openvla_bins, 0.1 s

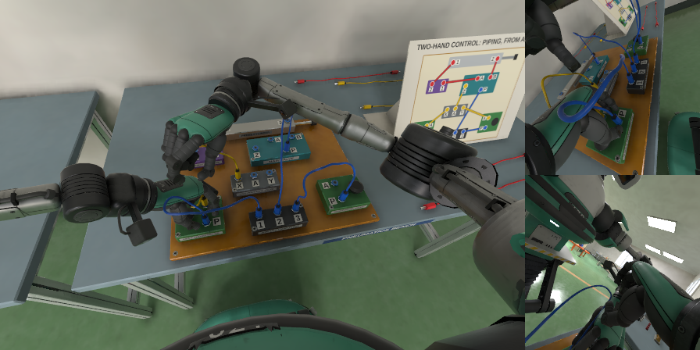R -119 14 364, -35 91 20, -32 8 -94, 24, tips 17 20 107, 16 74 108, 6 43 74, -10 40 66, -22 39 59. L -126 90 483, 17 65 74, -66 64 -40, 30, tips 15 -25 124, 24 -69 126, 6 -69 126, -10 -40 68, -22 -39 59. Base. Head -11 49. Camera 1317, 2 -59 -81

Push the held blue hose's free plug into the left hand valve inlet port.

129 126 127 128 128 128 63 128 128 128 128 128 128 128 128 128 128 128 128 128 128 128 123 125 124 128 128 128 80 128 128 128 128 128 128 128 128 128 128 128 128 128 128 128 128 128 128 128 128
